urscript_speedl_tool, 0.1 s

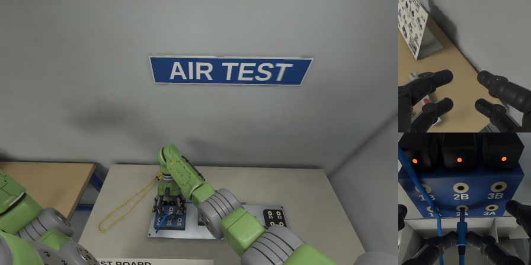R -120 770 252, -1 81 -59, 100 0 -2, 111, tips 18 -72 146, 18 55 150, -18 7 145, -18 -15 146. L -670 392 324, -61 65 46, 60 0 80, 26, tips 18 21 146, 18 -21 147, -18 -21 147, -18 21 147. Base. Camera 863, 0 73 68, 100 0 0

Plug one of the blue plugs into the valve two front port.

speedl(in_tool([0.004, -0.001, -0.001, 0.00, 0.00, 0.00]), a=5) # right
rq_move(31) # right
set_thumb([0.000, 0.000, 0.000]) # right
set_index([0.000, 0.000, 0.000]) # right
set_middle([0.000, 0.000, 0.000]) # right
set_ring([0.000, 0.000, 0.000]) # right
speedl(in_tool([0.000, 0.000, 0.000, 0.00, 0.00, 0.00]), a=5) # left
rq_move(202) # left
set_thumb([0.000, 0.000, 0.000]) # left
set_index([0.000, 0.000, 0.000]) # left
set_middle([0.000, 0.000, 0.000]) # left
set_ring([0.000, 0.000, 0.000]) # left
set_base([0.000, 0.000, 0.00])
